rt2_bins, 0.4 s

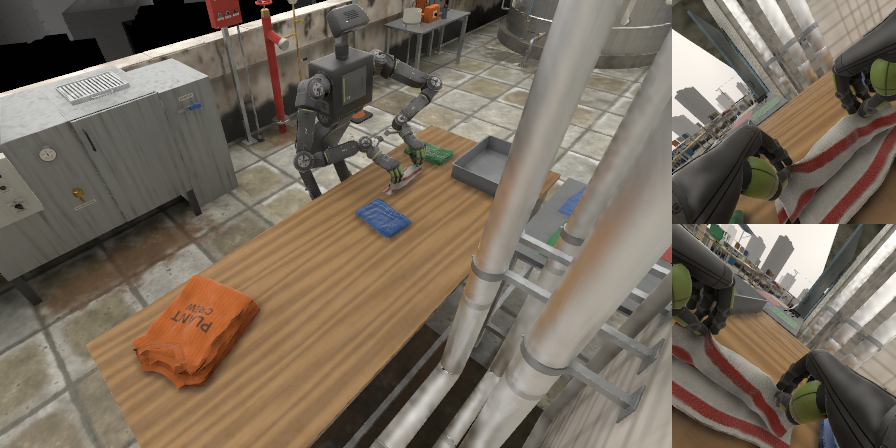R 453 -83 63, 34 11 -93, 92 16 36, 1, tips 17 44 122, 19 60 126, 4 59 126, -12 52 122, -27 53 109. L 447 74 68, 35 -13 -93, -92 15 -36, 0, tips 16 -45 122, 21 -61 127, 4 -58 125, -12 -52 122, -28 -54 110. Base. Camera 1288 -1254 1113, -54 49 -68, 70 71 -4

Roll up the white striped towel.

0 126 128 128 128 124 128 255 128 128 128 128 128 128 128 128 128 128 128 128 128 128 128 126 128 128 128 123 128 255 128 128 128 128 128 128 128 128 128 128 128 128 128 128 128 128 128 128
